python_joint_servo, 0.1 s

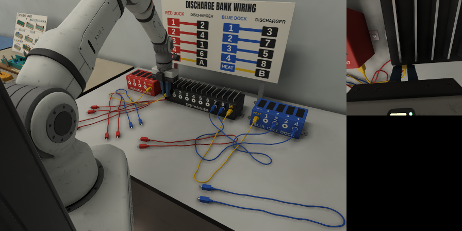R joints 29 60 76 0 44 15, 624 -316 810, 0 1 -100, -71 -71 0, 12. Torso joints 533. Base. Camera -309 -173 1316, 82 -15 -56, -21 -98 -4
arm.servo_j([0.512, 1.039, 1.335, 0.007, 0.775, 0.268])
arm.gripper.move(0.012)
torso.move(0.533)
base.move(0.000, 0.000, 0.000)

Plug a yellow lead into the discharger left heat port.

arm.servo_j([0.510, 1.034, 1.344, 0.005, 0.766, 0.270])
arm.gripper.move(0.000)
